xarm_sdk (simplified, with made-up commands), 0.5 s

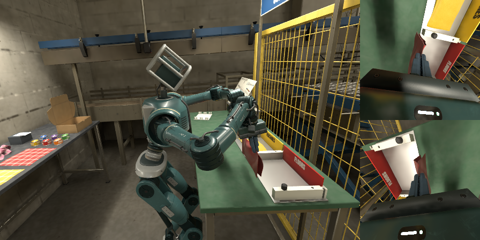R 434 -273 178, 23 0 -97, -97 -1 -23, 2. L 437 -103 179, 24 1 -97, 97 0 24, 2. Base. Camera 155 -997 559, -5 95 -30, 100 3 -7
right.set_servo_cartesian([433.9, -273.5, 178.0, -166.5, 0.1, -89.7])
right.set_gripper_position(17)
left.set_servo_cartesian([437.2, -102.7, 179.2, 166.3, -0.8, 90.2])
left.set_gripper_position(17)
base.move(0.0, 0.0, 0.0)

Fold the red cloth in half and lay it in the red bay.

right.set_servo_cartesian([513.6, -299.8, 173.6, -156.3, -0.3, -89.6])
right.set_gripper_position(0)
left.set_servo_cartesian([517.7, -129.5, 175.7, 156.2, -0.5, 89.9])
left.set_gripper_position(0)
base.move(-0.1, 0.0, 0.0)
